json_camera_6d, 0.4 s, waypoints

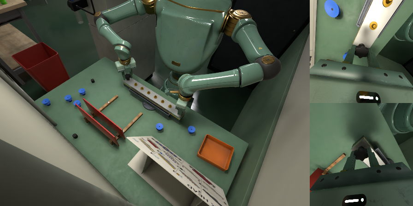R -172 -166 976, -3 59 81, 91 -32 26, 34. L 142 38 837, -2 58 81, 41 -74 54, 34. Base. Camera 1657, 2 -58 -81
{"right": {"position": [-0.172, -0.166, 0.976], "rotation": [-0.407, -0.746, 0.527, 0.913, -0.316, 0.257], "gripper": 0.034}, "left": {"position": [0.142, 0.038, 0.837], "rotation": [-0.912, -0.342, 0.225, 0.409, -0.738, 0.538], "gripper": 0.034}, "base": [0.000, 0.000, 0.000]}

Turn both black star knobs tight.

{"right": {"position": [-0.174, -0.169, 0.978], "rotation": [0.515, -0.687, 0.512, 0.857, 0.432, -0.281], "gripper": 0.000}, "left": {"position": [0.140, 0.039, 0.837], "rotation": [-0.188, -0.799, 0.572, 0.982, -0.136, 0.132], "gripper": 0.024}, "base": [0.000, 0.000, 0.000]}
